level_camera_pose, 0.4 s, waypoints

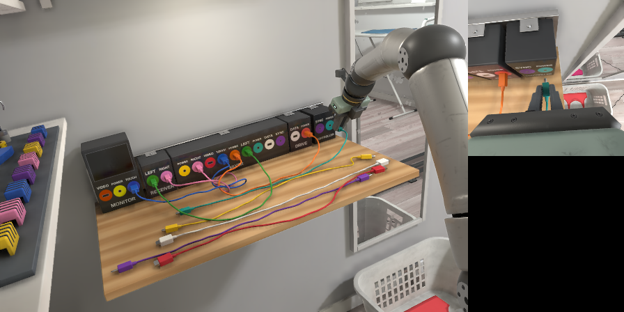R 277 417 1074, -22 84 49, 92 1 39, 14. Base. Camera 482, -6 40 91, 99 15 0
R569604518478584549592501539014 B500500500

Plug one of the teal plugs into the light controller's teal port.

R567604524477583552592501539000
